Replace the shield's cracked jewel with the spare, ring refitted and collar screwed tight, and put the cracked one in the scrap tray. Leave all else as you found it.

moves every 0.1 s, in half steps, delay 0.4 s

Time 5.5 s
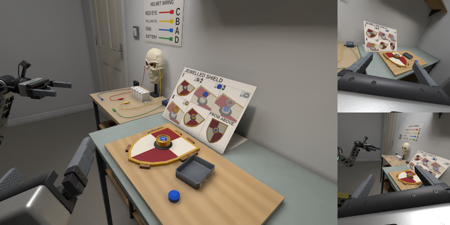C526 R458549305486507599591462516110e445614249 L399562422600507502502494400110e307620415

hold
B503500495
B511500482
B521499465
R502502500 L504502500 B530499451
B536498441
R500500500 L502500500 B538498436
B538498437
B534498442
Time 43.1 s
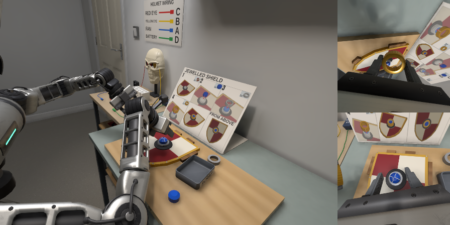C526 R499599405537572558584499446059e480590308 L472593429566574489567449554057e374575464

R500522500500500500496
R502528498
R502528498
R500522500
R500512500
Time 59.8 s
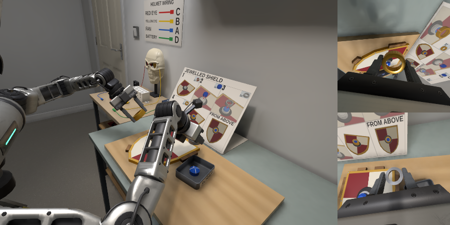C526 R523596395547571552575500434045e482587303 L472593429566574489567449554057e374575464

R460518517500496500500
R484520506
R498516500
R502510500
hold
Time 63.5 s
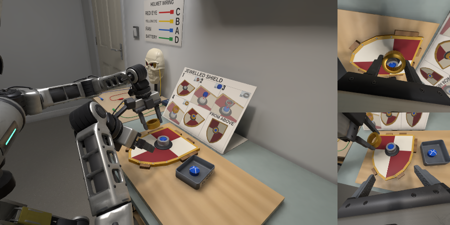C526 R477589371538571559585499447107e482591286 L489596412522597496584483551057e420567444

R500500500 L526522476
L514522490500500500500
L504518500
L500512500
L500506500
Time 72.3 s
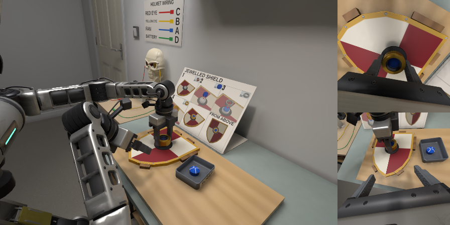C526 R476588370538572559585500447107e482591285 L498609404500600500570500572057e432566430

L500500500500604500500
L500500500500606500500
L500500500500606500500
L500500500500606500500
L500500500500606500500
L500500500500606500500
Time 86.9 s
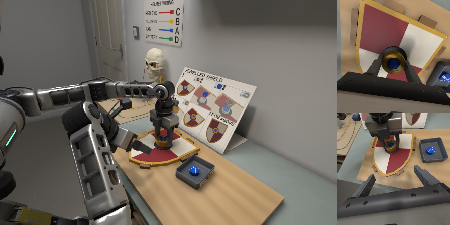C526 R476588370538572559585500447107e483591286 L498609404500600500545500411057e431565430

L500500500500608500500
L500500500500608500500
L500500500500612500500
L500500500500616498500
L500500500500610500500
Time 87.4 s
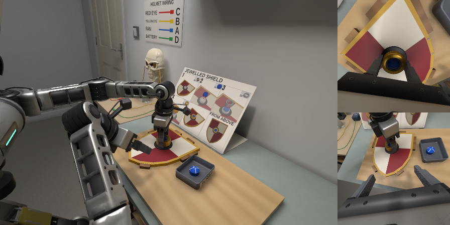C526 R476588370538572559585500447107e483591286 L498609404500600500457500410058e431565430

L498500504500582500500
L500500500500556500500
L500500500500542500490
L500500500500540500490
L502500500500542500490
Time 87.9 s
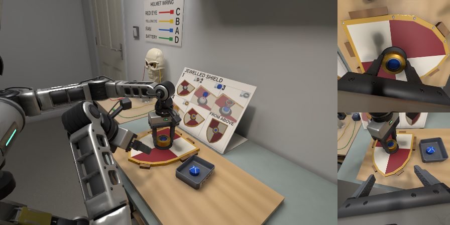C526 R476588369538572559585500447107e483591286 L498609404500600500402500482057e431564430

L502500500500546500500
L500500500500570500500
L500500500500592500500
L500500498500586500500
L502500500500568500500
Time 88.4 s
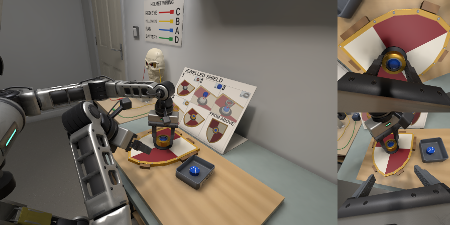C526 R476588370538572559585500447107e483591286 L498609404500600500403500525057e431564430

L500500498500560500500
L500500500500490500500
hold
hold
hold
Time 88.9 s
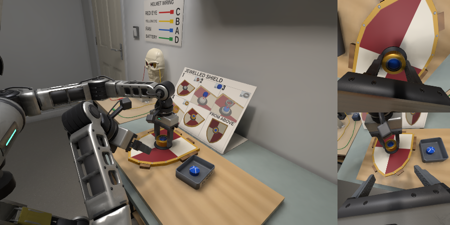C526 R476588370538572559585500447107e483591286 L498609404500600500435500576057e431564430

hold
L500500500500524500500
L500500500500548500500
L500500500500556500500
L500500500500556500500
L500500500500556500500
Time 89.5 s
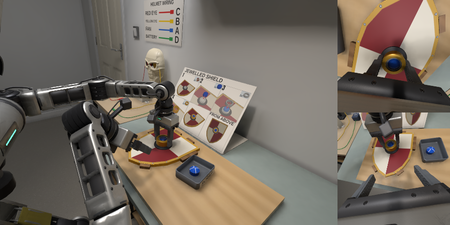C526 R476588370538572559585500447107e483591286 L498609404500600500430500572057e431564430

L500500500500556500500
L500500500500556500500
L500500500500554500500
L500500500500540500500
L500500500500526500500
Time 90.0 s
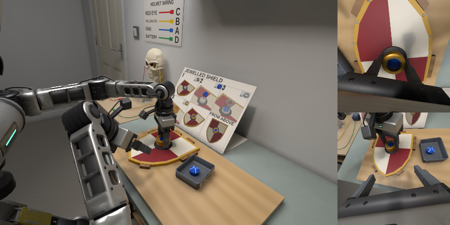C526 R476588370538572559585500447107e483591286 L498609404500600500477500597057e431564430

L500500500500520500500
L500500500500520500500
L500500500500496500500
hold
hold
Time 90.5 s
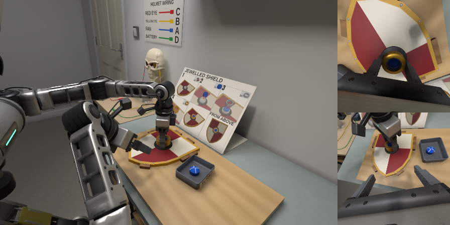C526 R476588370538572559585500447107e483591286 L498609404500600500514500599057e431564430

hold
hold
L500500500500510500500
L500500500500518500500
L500500500500512500500
hold
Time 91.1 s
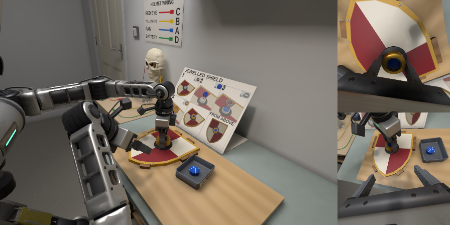C526 R476588370538572559585500447107e483591286 L498609404500600500510500599057e431564430

hold
L500500500500498500513
L500500500500490500500
L500500500500452500500
L500500500500412500500
L500500500500396500500
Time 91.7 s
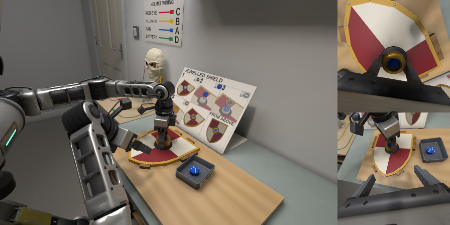C526 R476588370538572559585500447107e483591286 L498609404500600500518500598058e431564430

L500500500500392500500
L500500500500392500500
L500500500500392500500
L500500500500392500500
L500500500500392500500
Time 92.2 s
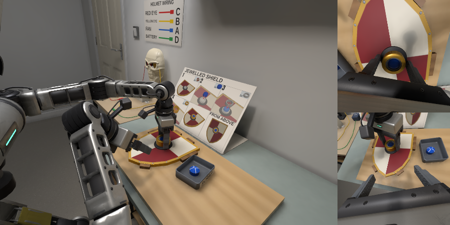C526 R476588370538572559585500447107e483591286 L498609404500600500445500583070e431564430

L500500500500392500500
L500500500500392500500
L500500500500392500500
L500500500500392500500
L500500500500392500500
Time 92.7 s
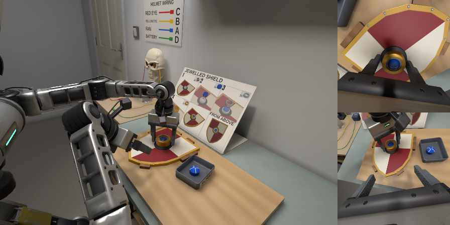C526 R476588370538572559585500447107e483591286 L498609404500600500400500506070e431564430

L500500500500400498460
L500500500500440498460
L500500500500482500460
L500500500500498500490
L500500500500500500490
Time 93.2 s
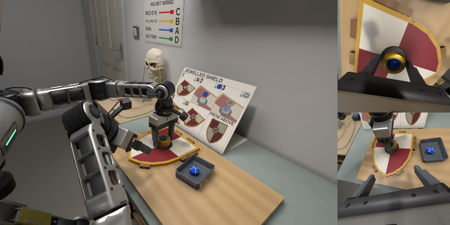C526 R476588370538572559585500447107e483591286 L498609404500600500443500418070e431564431

L500500500500502500490
hold
hold
hold
L500500500500522500500
L500500500500546500500
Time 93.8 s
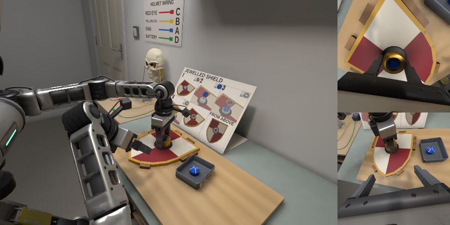C526 R476588370538572559585500447107e483591286 L498609404500600500458500409057e431564431

L500500500500554500500
L500500500500554500500
L500500500500554500500
L500500500500556500500
L500500500500556500500
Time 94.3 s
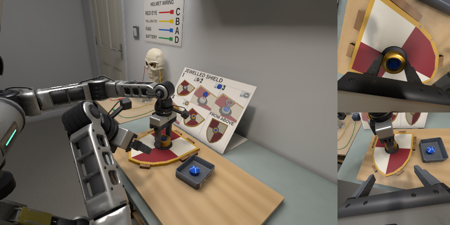C526 R476588370538572559585500447107e483591286 L498609404500600500435500424057e431564431

L500500500500554500500
L500500500500554500500
L500500500500554500500
L500500500500554500500
L500500500500552500500
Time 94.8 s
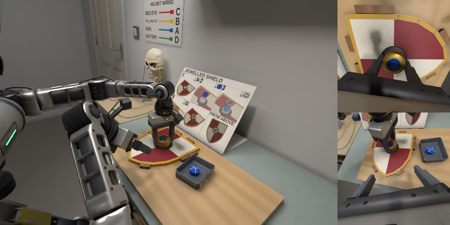C526 R476588370538572559585500447107e483591286 L498609404500600500406500467057e431564431

L500500500500540500500
L500500500500526500500
L500500500500520500500
L500500500500518500500
L500500500500518500500
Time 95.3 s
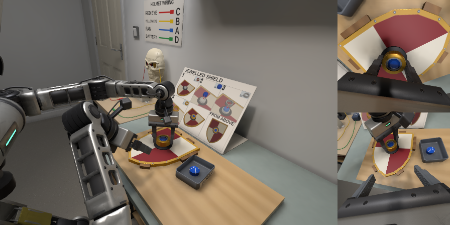C526 R476588370538572559585500447107e483591286 L498609404500600500401500514057e431564431

L500500500500520500500
L500500500500522500500
L500500500500494500500
hold
hold
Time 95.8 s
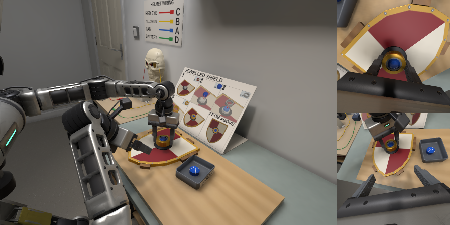C526 R476588370538572559585500447107e483591286 L498609404500600500405500530057e431564431

hold
hold
L500500500500518500500
L500500500500538500500
L500500500500550500500
L500500500500552500500
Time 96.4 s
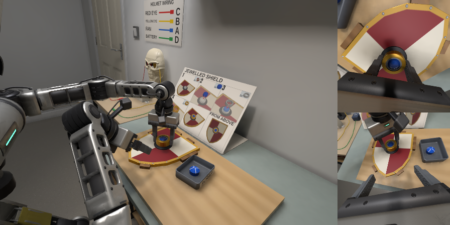C526 R476588370538572559585500447107e483591286 L498609404500600500405500530057e431564431

L500500498500540500500
L500500498500526500500
L500500500500522500500
L500500500500496500500
hold
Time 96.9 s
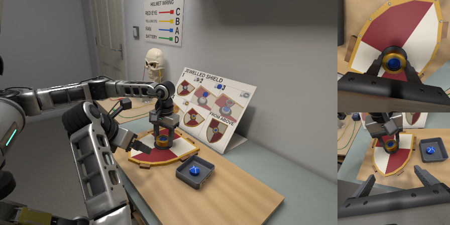C526 R476588370538572559585500447107e483591286 L498609404500600500421500561057e431564430

hold
hold
hold
L500500500500496500522
hold
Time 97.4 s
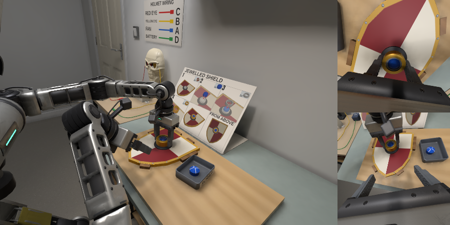C526 R476588370538572559585500447107e483591286 L498609404500600500422500563056e431564430

L500500500500498500500
hold
L500496500
L500480500
L500462502
L496446514500500494500
L492442524500500488508
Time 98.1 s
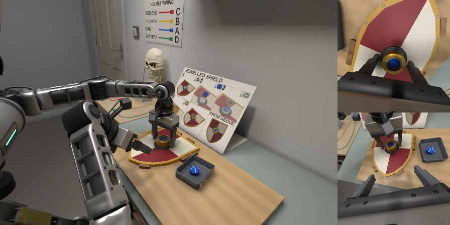C526 R476588370538572559585500447107e483591286 L498609404500600500422500562078e431564430

L492456528500500476500
L494474528500500468506
L494480532502500464500
L494480534502500462506
L492480536500500464500
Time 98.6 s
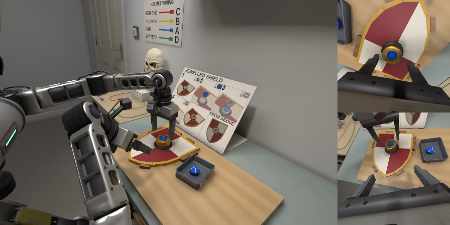C526 R476588369537571559585500447107e483591286 L496597408510600500422508562086e426558436

L490478538500500464506
L490478538500500464500
L490478538502500466504
L492480532502500470500
L492484524500500476500
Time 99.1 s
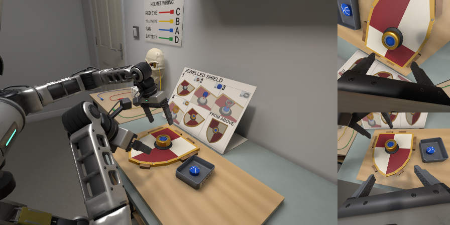C526 R476588370537572559585500447107e483591286 L494591417541591501428531562105e410561452

L494490516500500484500
L498494510500500492500
L500498504500500496500
hold
hold
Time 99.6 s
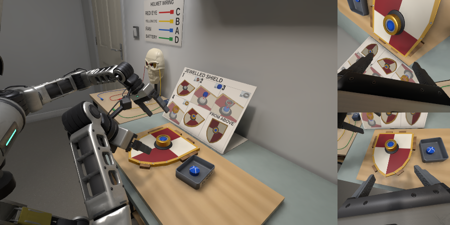C526 R476588370537572559585500447107e483591286 L492586425565576502440549563109e396564459

L500500500
hold
hold
hold
hold
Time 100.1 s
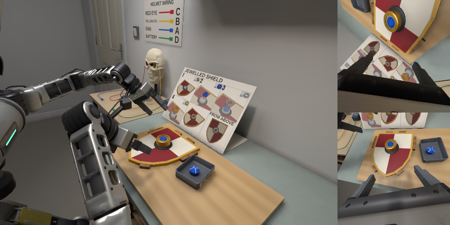C526 R476588370538572559585500447107e483591286 L492586426567574502441551563109e395565460

hold
hold
hold
hold
hold
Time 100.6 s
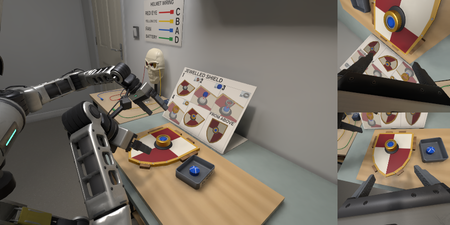C526 R476588370538572559585500447107e483591286 L492586426567574502441551563109e395565460

done
